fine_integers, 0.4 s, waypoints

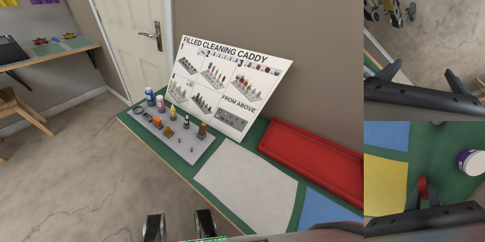R -4 -648 37, -6 -16 -98, 94 -35 0, 19. L 273 419 206, 0 0 -100, 0 100 0, 110. Base. Head -5 48. Camera 119 -7 414, 67 -6 -74, -9 -100 0
-439,-64786,3675,24916,17309,-2173,1887,27267,41860,20551,13,31415,-4,11000,0,0,0,-863,8371

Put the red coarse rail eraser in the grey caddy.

-410,-64816,7140,24913,17318,-2168,1415,27266,41861,20550,12,31415,-5,11000,0,0,-3,-868,8370
